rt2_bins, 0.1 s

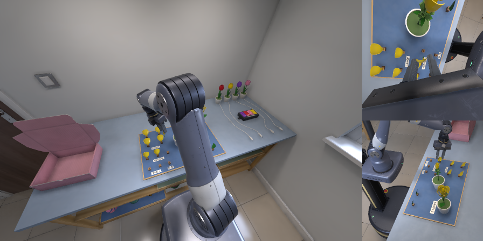R 496 78 207, -16 -23 -96, -84 -47 26, 27. Base. Camera 18 128 751, 67 -23 -70, -32 -95 0

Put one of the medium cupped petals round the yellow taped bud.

0 133 125 139 115 122 101 197 128 128 128
